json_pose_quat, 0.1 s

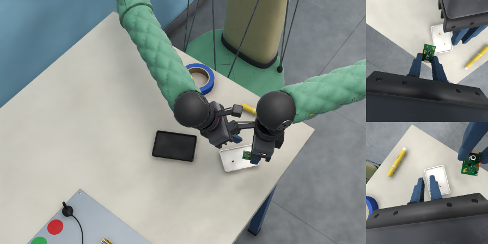R 655 470 94, -49 37 -79, 60 80 0, 14. L 685 555 131, 5 -8 -100, -86 -51 0, 24. Camera 1280 828 1261, -41 -36 -84, -67 75 0
{"right": {"position": [0.655, 0.470, 0.094], "rotation": [0.307, -0.298, -0.898, -0.102], "gripper": 0.014}, "left": {"position": [0.685, 0.555, 0.131], "rotation": [0.021, 0.867, -0.496, 0.041], "gripper": 0.024}}

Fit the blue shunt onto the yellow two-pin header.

{"right": {"position": [0.647, 0.491, 0.075], "rotation": [0.321, -0.383, -0.853, -0.146]}, "left": {"position": [0.686, 0.555, 0.131], "rotation": [0.020, 0.868, -0.495, 0.039], "gripper": 0.000}}
